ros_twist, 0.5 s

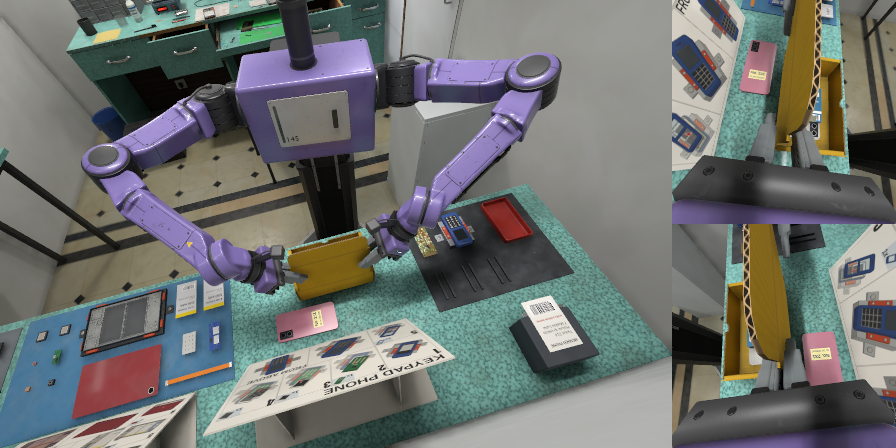R 478 -67 146, -15 62 -77, 97 22 0, 8. L 449 93 147, 8 -64 -76, -99 -12 -1, 24. Base. Camera 806 66 821, -57 -4 -82, 7 99 -10

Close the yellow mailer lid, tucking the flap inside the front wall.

right_twist: {linear: {x: 0.000, y: 0.000, z: 0.000}, angular: {x: 0.00, y: 0.00, z: 0.00}}
right_gripper: {position: 0.000}
left_twist: {linear: {x: -0.011, y: 0.055, z: 0.045}, angular: {x: 0.00, y: 0.00, z: 0.00}}
left_gripper: {position: 0.024}
cmd_vel: {linear: {x: 0.000, y: 0.000}, angular: {z: 0.000}}
